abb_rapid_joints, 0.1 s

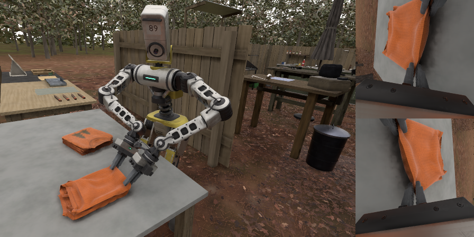R joints 73 -15 -111 69 34 -77 24, 492 129 818, 70 -5 -71, 70 -19 69, 7. L joints 71 62 -104 100 41 -22 -39, 523 254 817, 63 -31 -71, -70 19 -69, 7. Torso joints 408. Base. Camera 953 763 1347, -78 -52 -35, -57 82 6
T_ROB_R: MoveAbsJ [72.9,-14.6,-110.6,68.8,33.7,-76.9,24.3], vmax, fine, tool0;
T_ROB_R: g_MoveTo 7.3;
T_ROB_L: MoveAbsJ [71.0,62.2,-103.8,100.3,41.3,-22.0,-38.6], vmax, fine, tool0;
T_ROB_L: g_MoveTo 7.2;
Set_torso [407.6];
Set_base [0.0,0.0,0.0];

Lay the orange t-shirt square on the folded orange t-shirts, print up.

T_ROB_R: MoveAbsJ [75.0,-12.9,-107.9,71.1,36.3,-77.2,21.8], vmax, fine, tool0;
T_ROB_R: g_MoveTo 4.2;
T_ROB_L: MoveAbsJ [76.7,62.1,-106.6,101.3,49.7,-24.7,-43.7], vmax, fine, tool0;
T_ROB_L: g_MoveTo 4.4;
